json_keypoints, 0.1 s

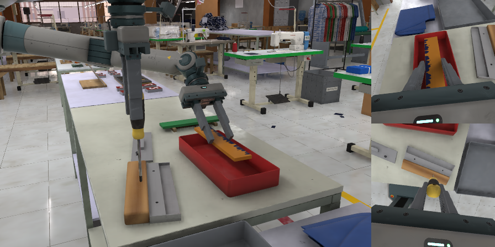R 493 -333 209, 0 0 -100, 3 -100 0, 31. L 739 -217 79, 4 -76 -64, -100 -6 0, 47. Base. Camera 384 -969 389, 31 90 -31, 94 -33 -2
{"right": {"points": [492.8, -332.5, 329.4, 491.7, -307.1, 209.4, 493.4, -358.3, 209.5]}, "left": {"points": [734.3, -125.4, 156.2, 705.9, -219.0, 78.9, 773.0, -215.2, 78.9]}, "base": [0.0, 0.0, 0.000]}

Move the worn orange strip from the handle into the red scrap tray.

{"right": {"points": [493.0, -334.3, 328.9, 492.3, -324.5, 208.9, 493.0, -344.5, 208.9]}, "left": {"points": [734.9, -145.2, 118.5, 712.0, -238.5, 41.1, 769.1, -235.1, 41.3]}}
